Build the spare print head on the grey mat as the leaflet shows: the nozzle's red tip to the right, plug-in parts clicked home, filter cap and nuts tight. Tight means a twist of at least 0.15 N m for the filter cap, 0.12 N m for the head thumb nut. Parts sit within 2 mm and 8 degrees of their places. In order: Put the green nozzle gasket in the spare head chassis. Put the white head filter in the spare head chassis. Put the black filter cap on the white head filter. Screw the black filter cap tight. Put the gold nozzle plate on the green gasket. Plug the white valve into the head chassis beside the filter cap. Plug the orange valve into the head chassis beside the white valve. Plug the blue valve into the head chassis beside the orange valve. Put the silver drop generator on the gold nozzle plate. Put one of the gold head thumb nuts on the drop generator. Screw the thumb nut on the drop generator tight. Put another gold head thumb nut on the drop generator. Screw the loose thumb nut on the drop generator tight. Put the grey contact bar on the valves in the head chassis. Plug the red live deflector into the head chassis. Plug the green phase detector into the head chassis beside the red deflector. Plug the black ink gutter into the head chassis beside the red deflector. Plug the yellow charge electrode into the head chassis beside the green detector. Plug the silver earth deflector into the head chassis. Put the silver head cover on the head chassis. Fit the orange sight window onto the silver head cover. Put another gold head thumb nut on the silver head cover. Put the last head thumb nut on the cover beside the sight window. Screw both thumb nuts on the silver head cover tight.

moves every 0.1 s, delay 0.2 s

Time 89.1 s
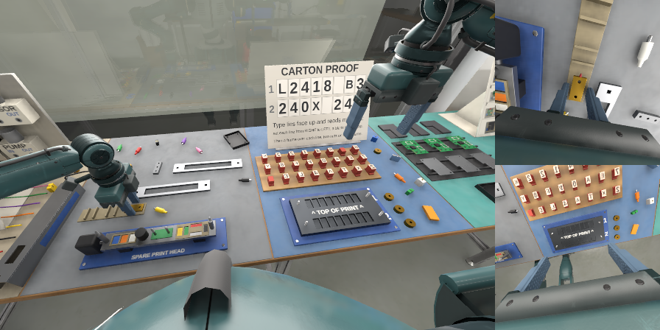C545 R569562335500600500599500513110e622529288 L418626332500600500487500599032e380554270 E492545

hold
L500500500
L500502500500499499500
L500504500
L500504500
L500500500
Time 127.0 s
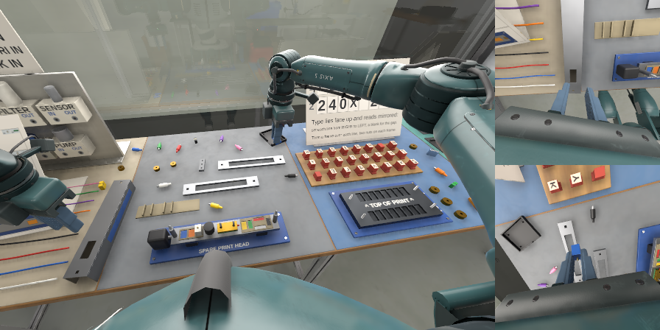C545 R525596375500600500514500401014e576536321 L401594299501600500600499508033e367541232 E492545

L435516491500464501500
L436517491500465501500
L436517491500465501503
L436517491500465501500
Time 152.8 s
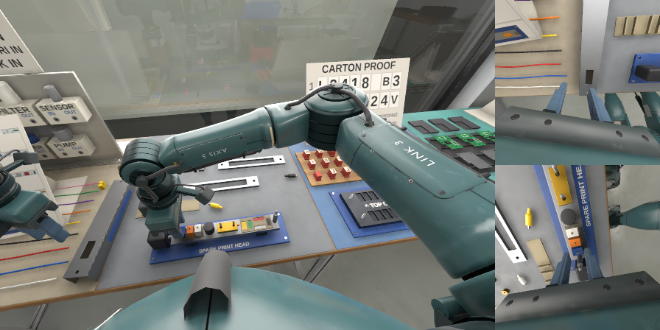C545 R463604308500600500501500400027e536540320 L402599298500600500599500489039e367544232 E492545

R520486517500547500500
R527496522500546500500
R531500524500547499500
R532502525500547499503e530493503
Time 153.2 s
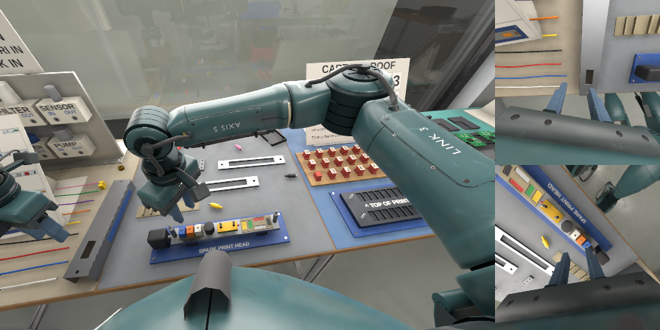C545 R472598316500600500435500424030e545536322 L402599298500600500599500489039e367543232 E492545

R532502525500546500500e532495502
R529501523500541500500
R523501519500534500500
R515501512500523499500
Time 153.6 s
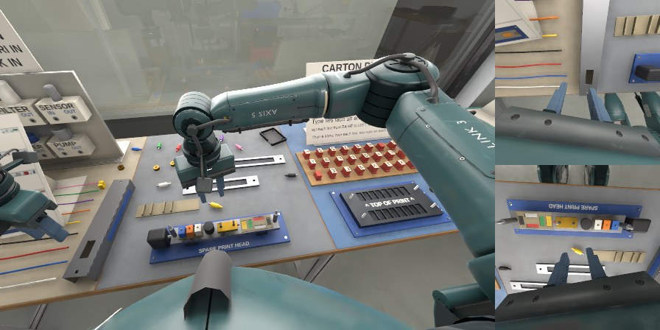C545 R486599326500600500402500480033e559534323 L402599298500600500599500489039e367543232 E492545

R506500505500510499500
R501500501
hold
hold
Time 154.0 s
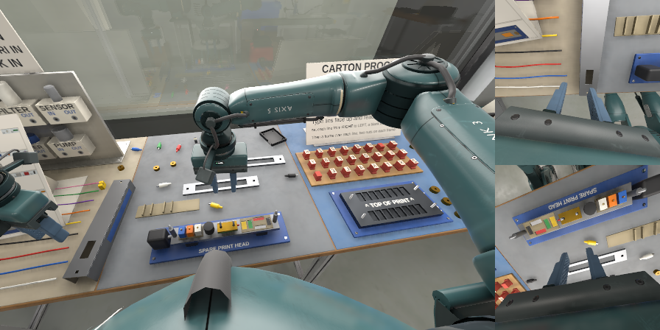C545 R488599328500600500400500494033e562534323 L402599298500600500599500489039e367543232 E492545

B501502500
B504507500
B509513501
B513520501
B516526501
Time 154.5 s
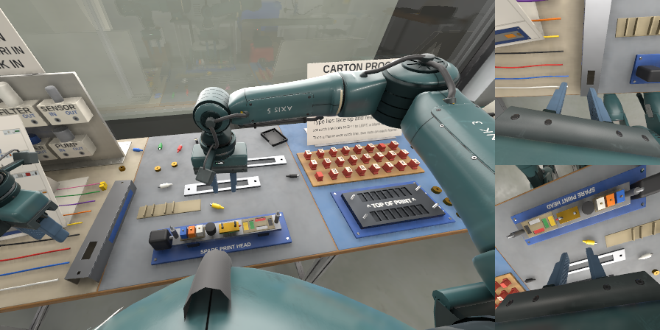C545 R488598328500600500400500494033e562534323 L401598298500600500599500489039e367544232 E492545

B519530501
B520532502
B520532502
B519531501
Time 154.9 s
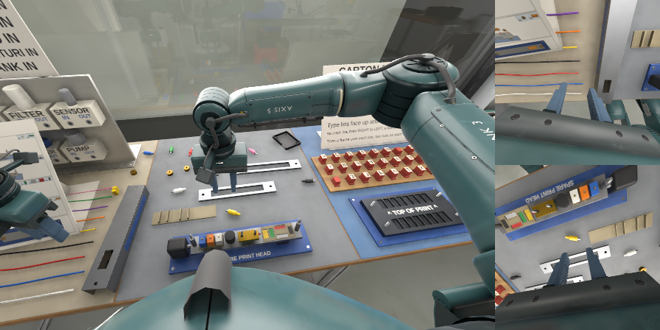C545 R488599328500600500400500494033e562534323 L402599298500600500599500489039e367543232 E492545

B518529501
B516525501
B512519501
B508512501
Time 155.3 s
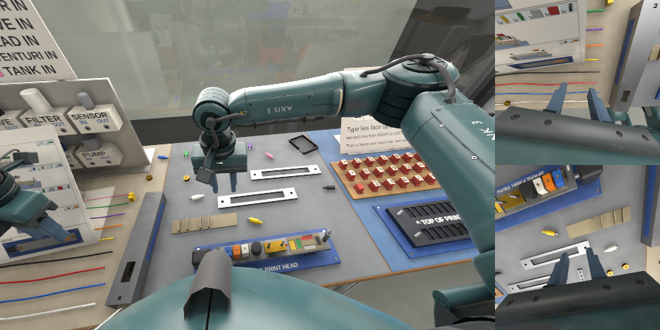C545 R489599328501600500400501494033e564534322 L402599298500600500599500489039e369543231 E492545

hold
hold
hold
hold
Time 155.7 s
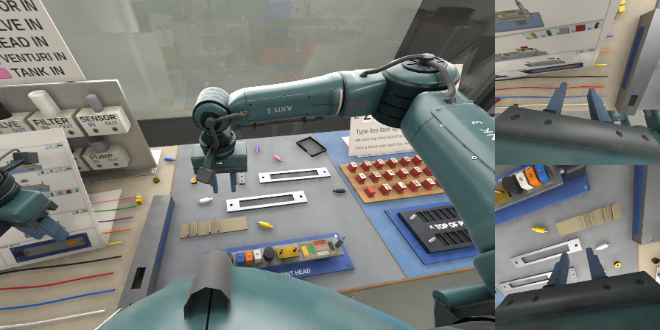C545 R488599328501600500400500494033e562534323 L402599298500600500599500489039e367543232 E492545

hold
hold
hold
R504505516 L486502494
R508510533 L469504488
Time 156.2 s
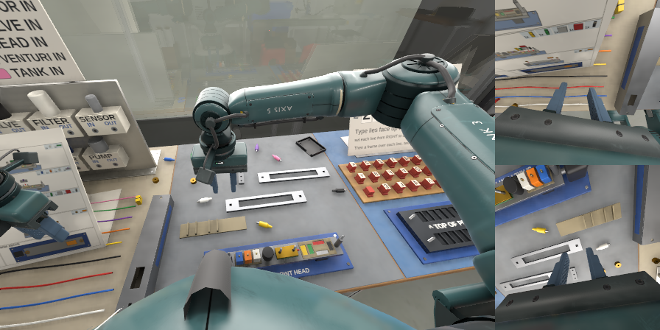C545 R488599328500600500400500494033e562534323 L402599298500600500599500489039e367543232 E492545

R512515547 L456506483
R515518556 L446507479
R515520555 L442507478
R512519546 L441507478
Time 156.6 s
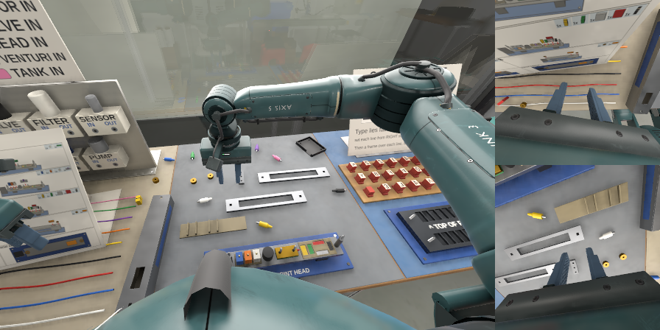C545 R494605348501600499400501494033e563539323 L383601291500600500599500489039e368539218 E492545

R507519529 L440507477500500500500
R502519511 L441507477
R500513503 L441507477e502500492
R500506501 L441508477500500500500
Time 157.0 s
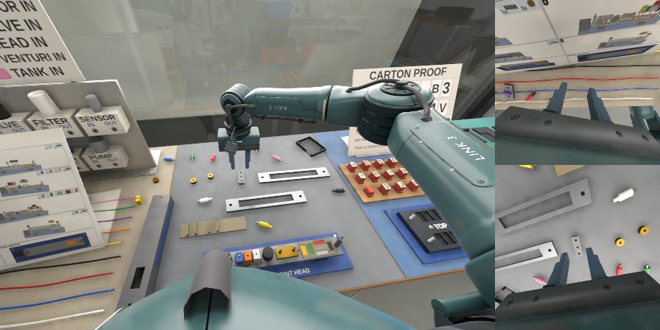C545 R497612361500600499400500494033e560545323 L360604282500600500599500489039e370535209 E492545

L442508478
L442508478
R500500500 L447508481
L456510484
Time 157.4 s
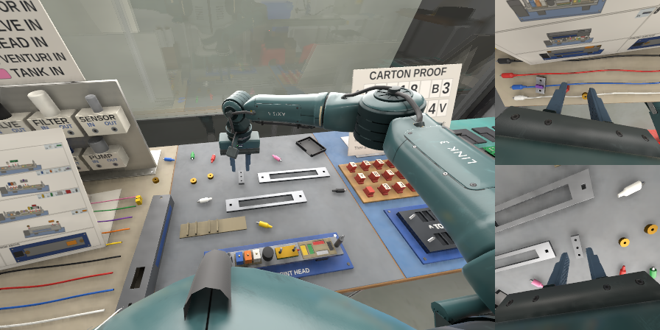C545 R497615361500600500400500494033e559545323 L330608270501600500599499489039e370536209 E492545

L474514491
L489517497
L497512500
L500506501
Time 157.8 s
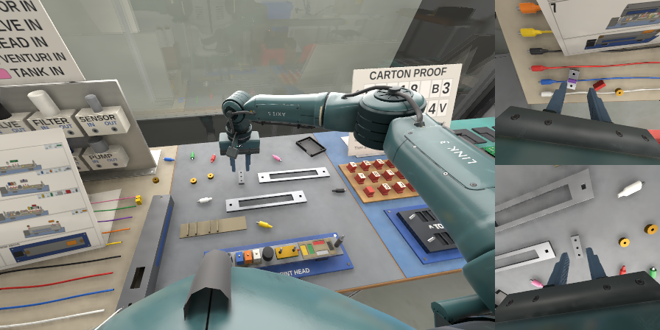C545 R497615361500600500400500494033e560545323 L317612265500600500599500489039e368539215 E492545

hold
hold
L500500500
hold
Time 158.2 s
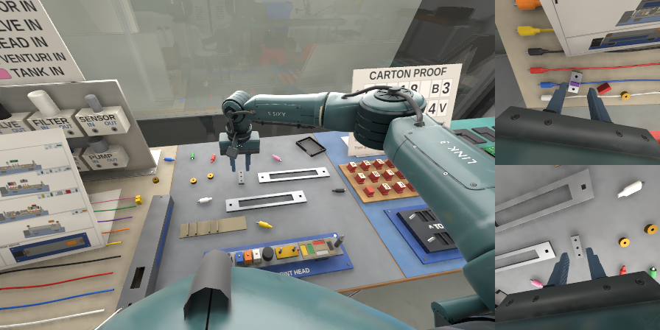C545 R497615361500600500400500494033e559545323 L317615265500600500599500489039e368539216 E492545

hold
L498512499
L496523497
L497524498
L498519500
L499511500
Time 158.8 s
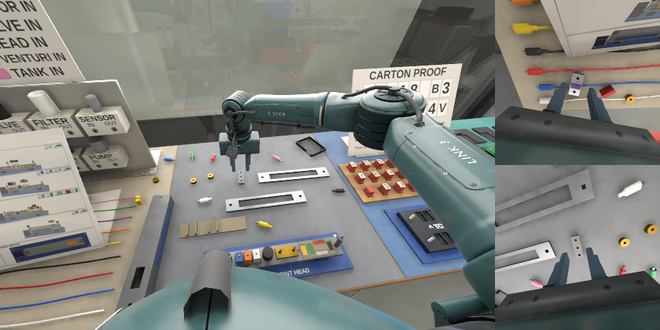C545 R497615361500600500400500494033e560545323 L315623265500600500599500489039e368541218 E492545

hold
hold
L500500500
hold
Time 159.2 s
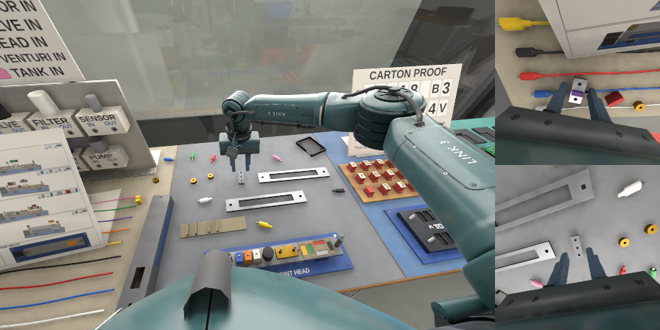C545 R497615361500600500400500494033e559545323 L315625265500600500599500489039e368541220 E492545

L500502500
L500504500
L500504500
L501504500
L501505500
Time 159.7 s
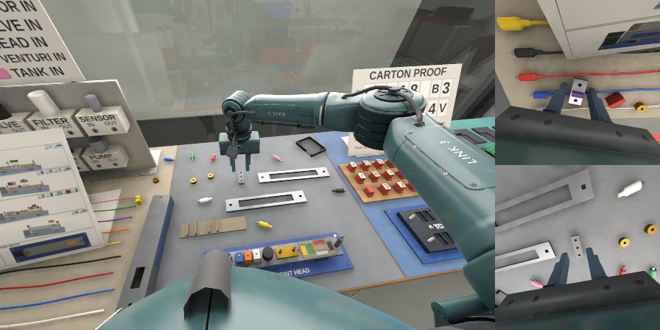C545 R497615361500600500400500494033e559545323 L315626265500600500599500489039e368542220 E492545

L500500500
hold
hold
hold
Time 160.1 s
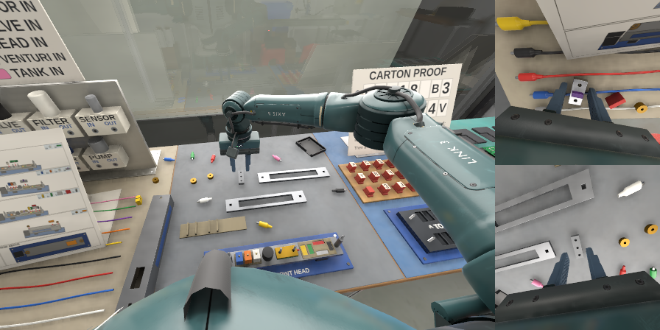C545 R497615361500600500400500494033e560545323 L315626265500600500599500489039e368542220 E492545

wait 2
L501500500501500500461
hold
L500499499
hold
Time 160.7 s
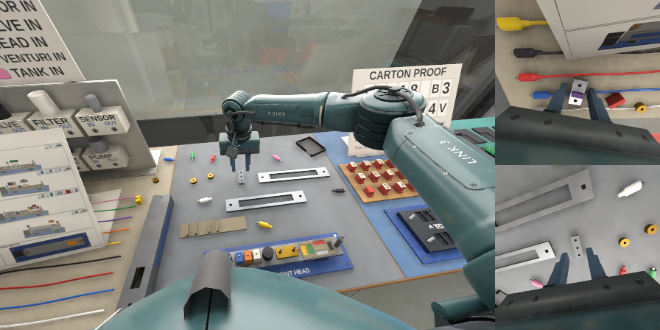C545 R497615361500600500400500494033e559545323 L315626265500600501599500489029e368541220 E492545

hold
hold
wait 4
R500513501
R501525502
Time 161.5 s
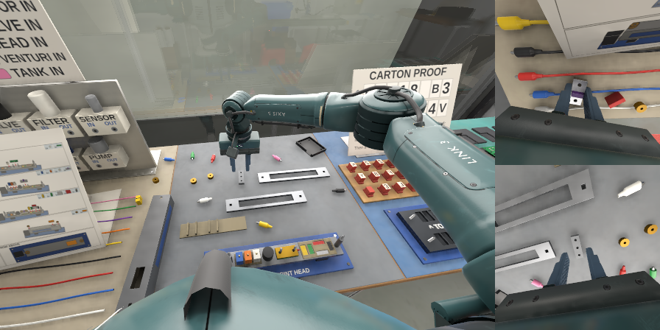C545 R497615361500600500400500494033e559545323 L315626265500600501599500489023e368541219 E492545

R500526501
R500519501
R500510500 L500500500
R500503500
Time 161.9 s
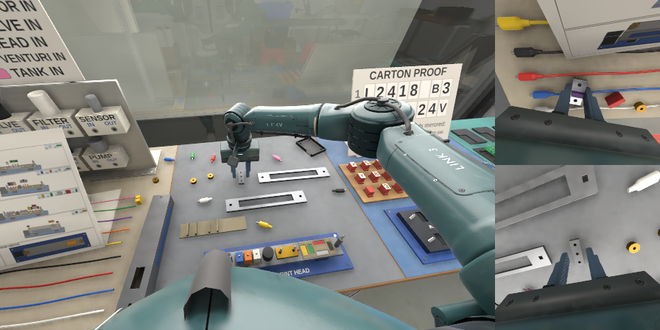C545 R497625362500600500400500494033e557551322 L315626265500600501599500489023e368541219 E492545

hold
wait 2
R500502500500500501500
R500503500
R501504500
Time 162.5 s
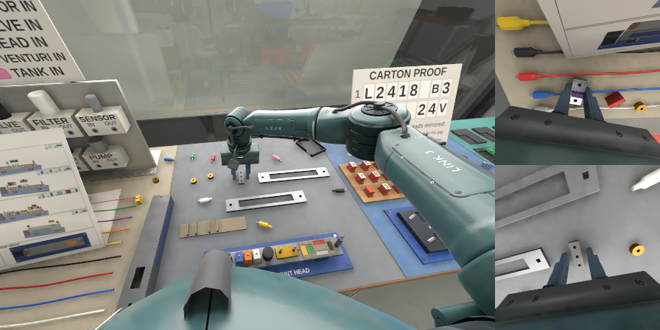C545 R497626362500600500400500494033e558551322 L315626265500600501599500489023e368541220 E492545

R500504500
R500500500
hold
hold
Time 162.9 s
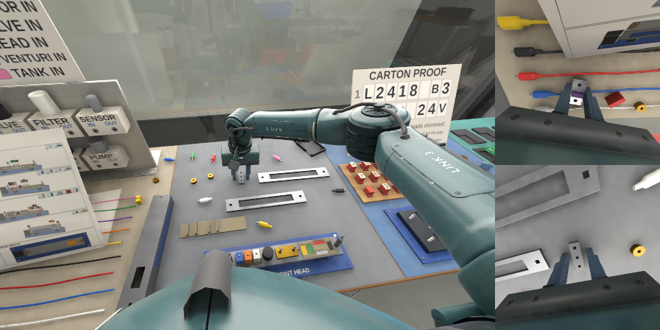C545 R497626362500600500400500494033e558552322 L315626265500600501599500489023e368541220 E492545

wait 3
R500499500
R500498500500500500467
hold
hold
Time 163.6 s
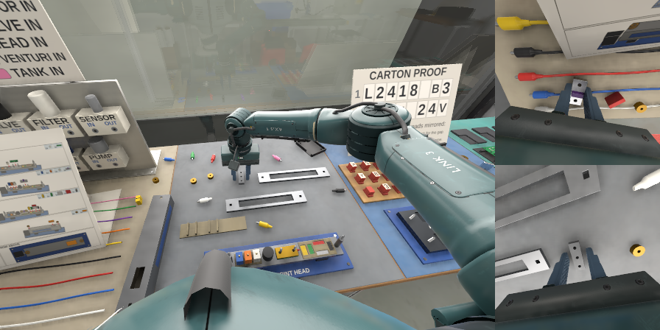C545 R497626362500600500400500494025e558551322 L315626265500600501599500489023e368541220 E492545

hold
hold
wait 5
R500489500501482500500 L500486500
R500478500501463500500 L500470500500501500500
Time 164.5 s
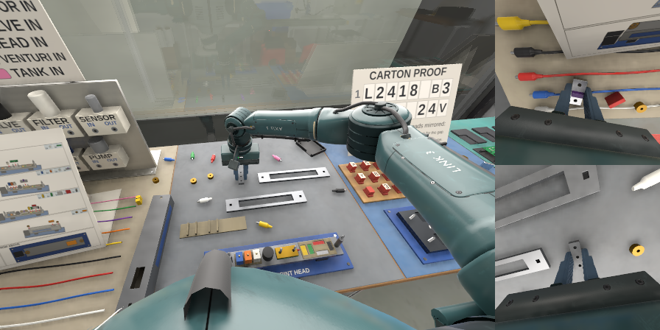C545 R497626362500600500400500494017e558551322 L315626265500600501599500489023e368541220 E492545

R501473501500456500500 L503460501500509500500
R501474500499455499500 L508460504500517500500
R500474500500455499500 L522469511500521500500
R500473500500455500500 L537479518500523500500
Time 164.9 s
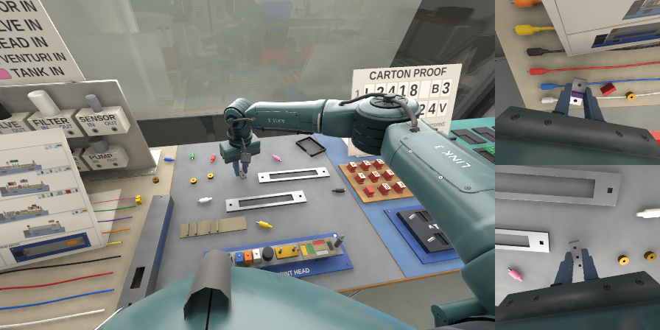C545 R498615362500600500422500437017e560546323 L317611265499600501597501476023e369537214 E492545

R500473500500455500500 L544484521499524500500
R500475500500455500500 L546485522499524499500
R500477500500459500500 L546486522500523499500
R500480500500465499500 L546486522500523499500
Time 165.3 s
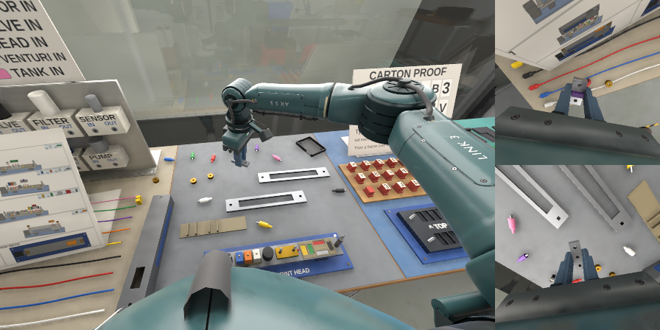C545 R497605362500600501473501404017e561540323 L333603273499600500584501446023e370535209 E492545

R500488500500480499500 L545487521500523499500
L546487522500524499500
L546486522500524499500
L545486521500523499500
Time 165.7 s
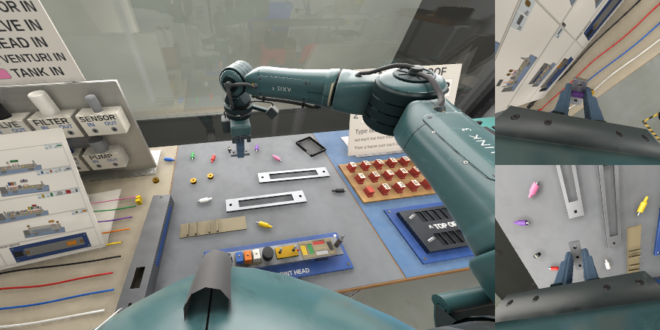C545 R497598362500600501514501401017e561538323 L353597283499600500560501420023e370535210 E492545

L543487520500522499500
L539489519500520500500
L531491515500516500500
L522493511500511499500
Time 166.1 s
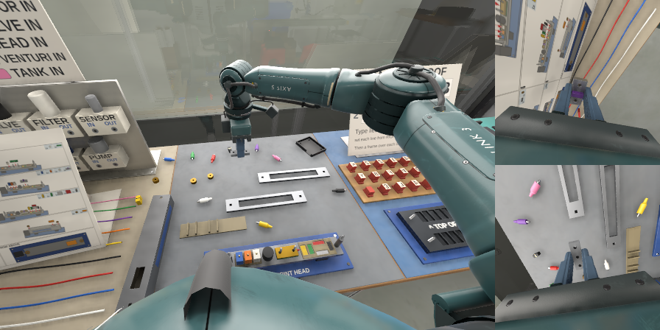C545 R497598362500600501514501401017e561538323 L373591292500600500529500404023e368538218 E492545

L511497505500505499500
L503499501500502500500
R500500500500499500500 L500500500
hold
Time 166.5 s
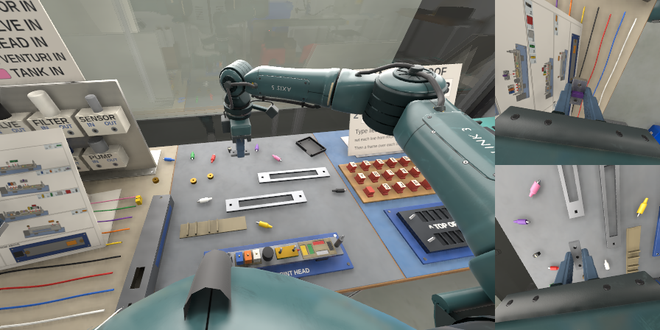C545 R497598362500600501514501401017e561538323 L381589296500600500514500401023e367540222 E492545

hold
B499499500
B492495500
B481487499
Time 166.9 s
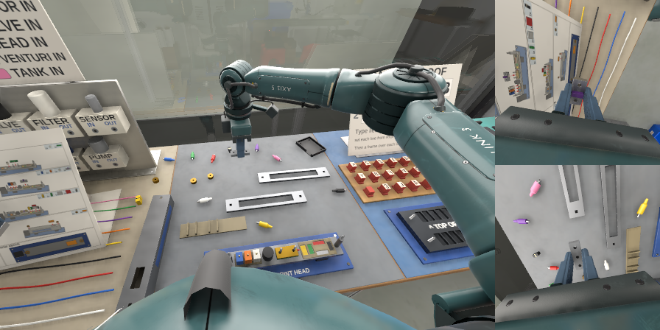C545 R497598362500600501515500401017e561538323 L381589296500600500514500401023e368540222 E492545

B469480499
B461475499
B461474498
B467478498
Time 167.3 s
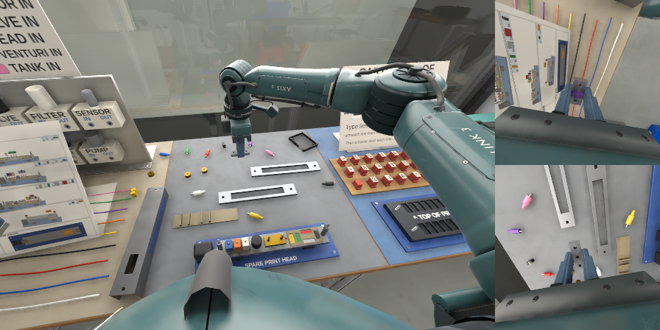C545 R497598362500600500515500401017e561538323 L381589296500600500514500401023e367540222 E492545

B478486499
B491494500
hold
hold
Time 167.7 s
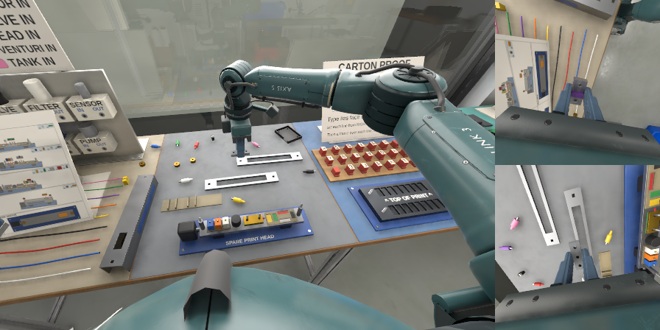C545 R497598362500600501515501401017e561538324 L381588296499600501514501401023e367540223 E492545

hold
hold
hold
hold
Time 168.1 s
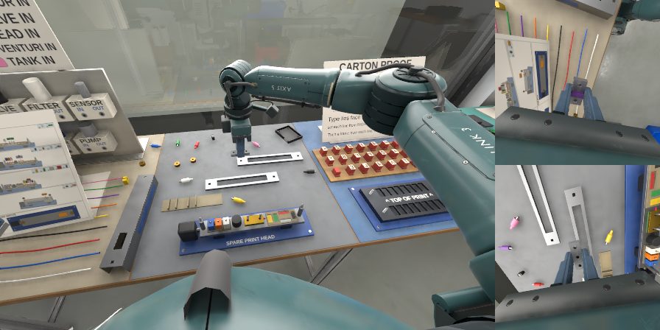C545 R497598362500600501515501401017e561538323 L381589296500600500514500401023e367540222 E492545

R514500495 L509493488
R529500489 L520485476
R540499486 L531478467
R545499484 L541476464
R547500483 L551480472
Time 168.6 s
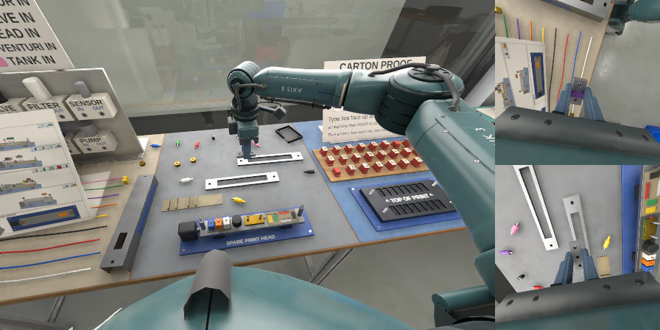C545 R506598359500600501515501401017e574537321 L387584289499600501514501401023e369536215 E492545

R549500482 L560485483
R549501483 L564492497
R548501483 L565498506
R548500483498500500500 L565500511e506522591
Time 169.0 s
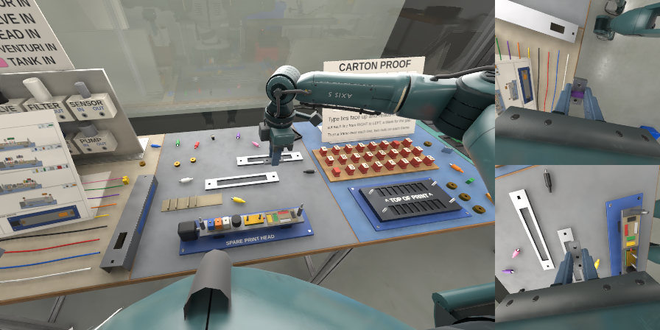C545 R527598351500600502515502401017e595537314 L411576278499600501514501401023e367539223 E492545

R548500483 L567499512e519510596
R545500484 L567499511e531492590
R540500486 L566500510501500500500
R531500489 L566500511e548478572
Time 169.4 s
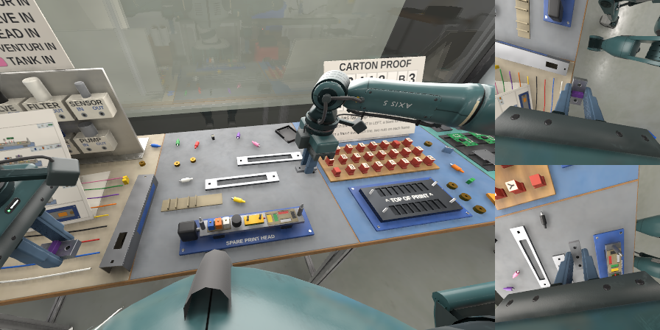C545 R548598343500600500515500401017e613537301 L440576282500600500514500401023e375543263 E492545

R521500493 L566500511e555478562
R511500496 L566500512e561486554
L565502512
L560506515
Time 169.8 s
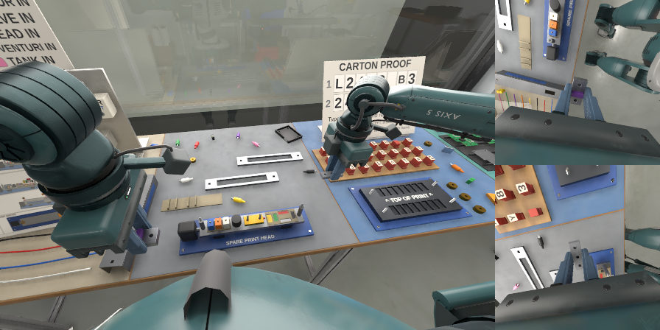C545 R560598339500600500514500401017e619538293 L469576287499600500514500401023e400535292 E492545

L553511519
L540516521
L529520523
L521523526
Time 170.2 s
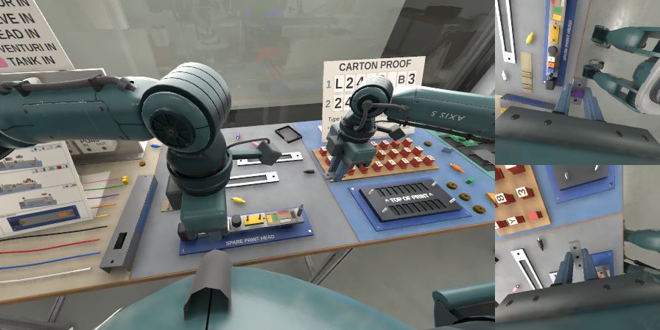C545 R560598339500600500515500401017e619538293 L494580294499600500514500401023e422536303 E492545

L516526528
L513527528
L511528528
L509528526
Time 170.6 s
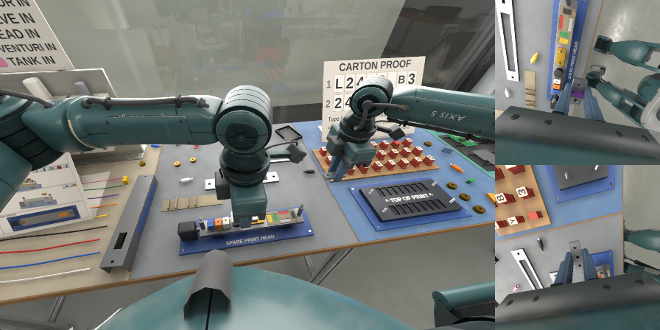C545 R560598339500600500515500401017e619538293 L503592306499600500514500401023e429542305 E492545

L508528523
L504524515
L502519506
L500512502
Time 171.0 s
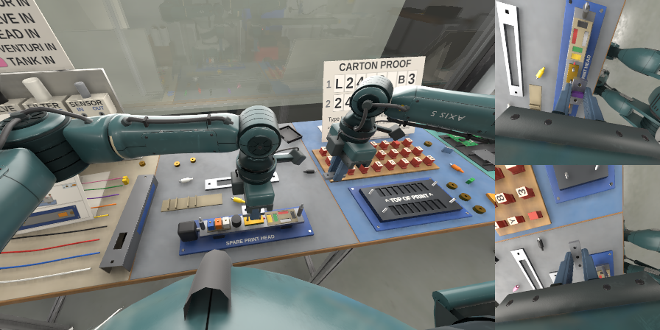C545 R560598339500600500515500401017e619538293 L506603315500600500514500401023e432548306 E492545

L500505501
hold
hold
hold
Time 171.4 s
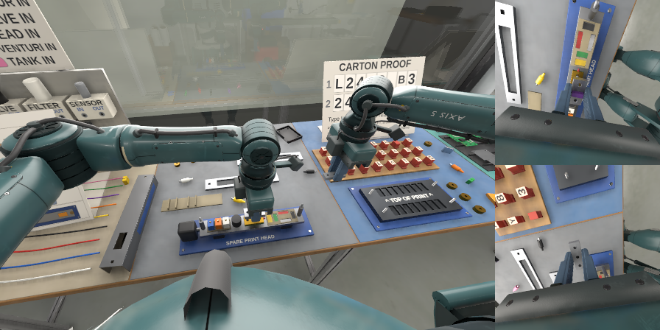C545 R560598339500600500515500401017e619538293 L507607316500600500514500401023e432550305 E492545

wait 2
L499503502500499500500
L499505503
L500503502500499500500
hold
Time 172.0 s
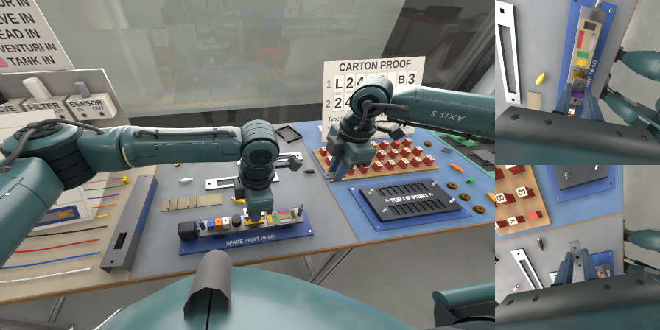C545 R560598339500600500515500401017e619538293 L506608317500600500515500401023e432551305 E492545

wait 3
L500501500
L500503501499500500500
L500505501
L500506500
